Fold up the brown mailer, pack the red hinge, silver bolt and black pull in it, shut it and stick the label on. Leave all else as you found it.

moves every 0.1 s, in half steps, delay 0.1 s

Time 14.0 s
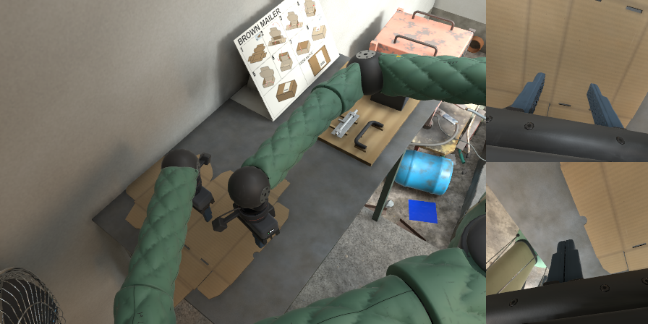C552 R496741361510599490435514575000e573695460 L455747394505600508575502434062e457661268

R504546491498478501500
R504514498
L503496501
hold
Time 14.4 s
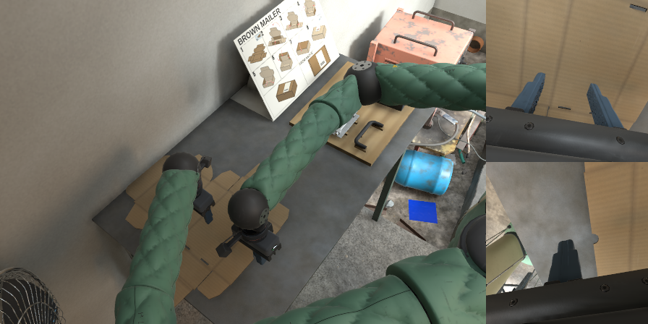C552 R496750358511599491426514565000e573697459 L455749394505600508575502434062e457662268

hold
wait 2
R504494500
hold
hold
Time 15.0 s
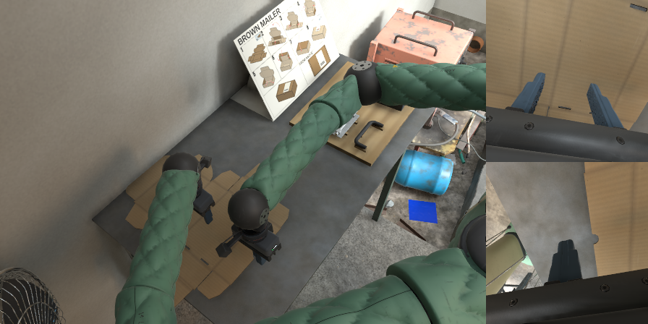C552 R496749358510599491426514565000e573697459 L455749394505600508575502434062e457662268

hold
R496520505498500496500e497510490 L502542499e497510520
R487544509494500494500e501522486 L501580497
R484558513493500492500e504532482 L501572497498500501500
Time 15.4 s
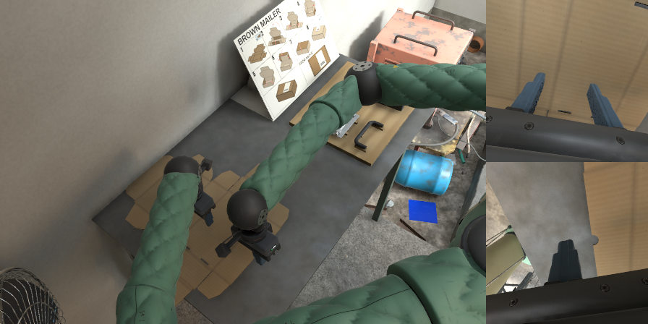C552 R495754359513599489426517565000e574699458 L455758394505600508575502434062e457663270

R484554513494500494500e504532482 L502536499
R489538508e500524484 L503516501
R494518506e498512488 L504512498
R495508507e495504491 L504514498
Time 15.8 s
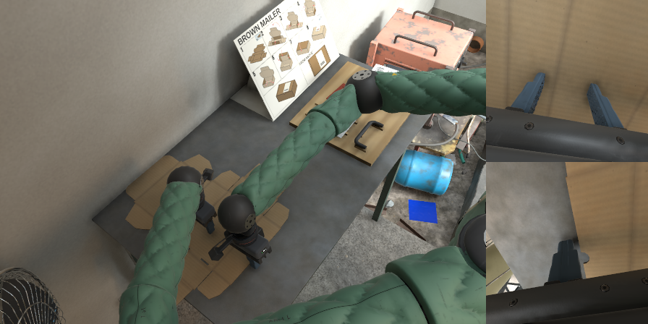C552 R492763361516598486427521565000e574703456 L455763394504600507575501434061e456665271

R493502508
R491500509
R491498509
R495490507
